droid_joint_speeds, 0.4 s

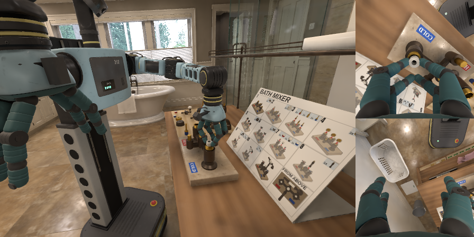R joints -36 85 63 116 -82 116 114, 344 -429 304, 0 0 -100, 0 100 0, 112, tips 19 -66 131, 19 66 131, -19 66 131, -19 -66 131. L joints 83 -8 -87 47 82 -88 23, 538 -59 132, 0 0 -100, -86 51 0, 14, tips 19 14 130, 19 -17 131, -19 -7 128, -19 6 128. Torso joints 649. Base. Camera 586 -577 416, -30 89 -36, 95 29 -7

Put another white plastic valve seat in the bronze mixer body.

[0.00, 0.00, 0.00, 0.00, 0.00, 0.00, 0.00, 0.00, 0.000, 0.000, 0.000, 0.000, 0.000, 0.000, 0.000, 0.000, 0.000, 0.000, 0.000, 0.000, 0.03, 0.01, 0.02, 0.03, 0.01, -0.03, 0.01, 1.00, 0.000, 0.000, 0.000, 0.000, 0.000, 0.000, 0.000, 0.000, 0.000, 0.000, 0.000, 0.000, 0.000, 0.000, 0.000, 0.000]
